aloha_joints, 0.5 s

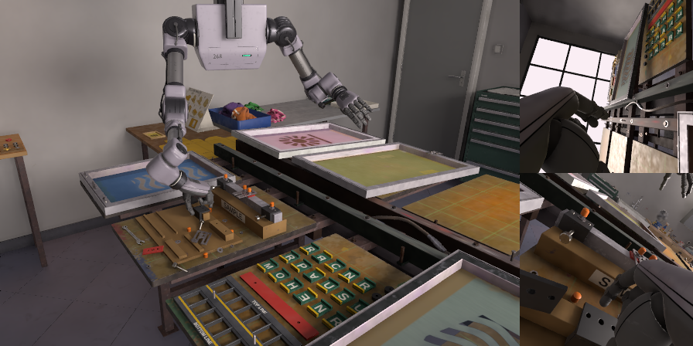R joints 34 6 48 48 -97 -106, 504 -204 42, -5 13 -99, -20 97 14, 36, tips 15 12 124, 24 81 126, 5 44 74, -11 40 66, -27 37 60. L joints -24 35 132 -11 -51 4, 427 413 282, 42 53 -74, -90 36 -26, 96, tips 15 12 123, 26 -105 124, 5 -106 125, -16 -106 122, -40 -102 103. Torso joints 707. Base. Camera 1779 -318 668, -90 23 -36, 25 97 0
[-0.417, 0.610, 2.307, -0.185, -0.898, 0.065, 1.00, 0.015, 0.012, 0.123, 0.026, -0.105, 0.124, 0.005, -0.106, 0.125, -0.016, -0.106, 0.122, -0.040, -0.102, 0.103, 0.599, 0.103, 0.833, 0.834, -1.685, -1.850, 0.37, 0.015, 0.012, 0.124, 0.024, 0.081, 0.126, 0.005, 0.044, 0.074, -0.011, 0.040, 0.066, -0.027, 0.037, 0.060, 0.707, 0.000, 0.000, 0.000]

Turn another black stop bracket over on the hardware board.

[-0.417, 0.610, 2.307, -0.184, -0.898, 0.065, 1.00, 0.015, 0.012, 0.123, 0.026, -0.105, 0.124, 0.005, -0.106, 0.125, -0.016, -0.106, 0.122, -0.040, -0.102, 0.103, 0.602, 0.101, 0.816, 0.829, -1.673, -1.861, 0.30, 0.015, 0.017, 0.124, 0.023, 0.076, 0.126, 0.005, 0.044, 0.074, -0.012, 0.040, 0.066, -0.027, 0.037, 0.060, 0.707, 0.000, 0.000, 0.000]
